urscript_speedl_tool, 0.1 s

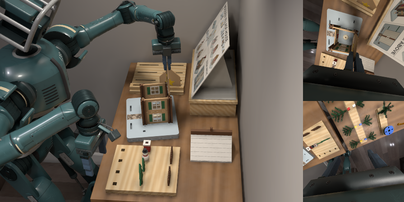R -215 873 887, 0 100 0, -31 0 -95, 84. L 7 930 1467, 0 100 1, 100 0 5, 5. Base. Camera 1202, -4 60 80, 100 6 0

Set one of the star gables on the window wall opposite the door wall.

speedl(in_tool([0.000, 0.000, 0.000, 0.00, 0.00, 0.00]), a=5) # right
rq_move(60) # right
speedl(in_tool([0.001, 0.002, 0.093, 0.00, 0.00, 0.00]), a=5) # left
rq_move(255) # left
set_base([0.000, 0.000, 0.00])
